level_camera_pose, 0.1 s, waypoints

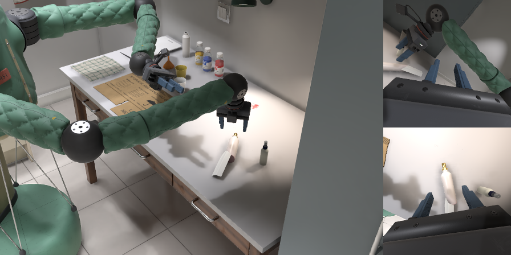R 156 894 1254, 8 95 29, 97 -1 -23, 70. L -47 748 1267, 64 4 -77, -68 -45 -58, 36. Camera 1014, 0 58 81, 100 -1 0
R539723564508595529597499477070 L488687567564504423432455442036

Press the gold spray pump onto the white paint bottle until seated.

R539724564507595529597500477071 L488687567564504423433455441036
